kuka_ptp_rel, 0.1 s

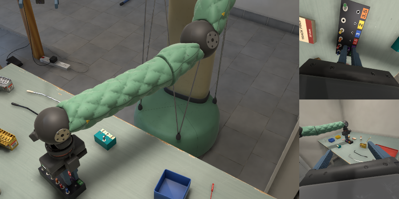R joints -26 25 22 130 -84 44 -65, 543 -371 261, 78 63 -7, 63 -77 11, 110. L joints 51 1 -35 47 24 -92 98, 982 57 47, 2 5 -100, -97 26 0, 14. Torso joints 830. Camera 1336 474 831, -65 -32 -69, -45 89 1

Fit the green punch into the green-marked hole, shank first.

L: PTP_REL {A1 0.08, A2 0.05, A3 0.06, A4 0.28, A5 0.02, A6 -0.33, A7 0.03}
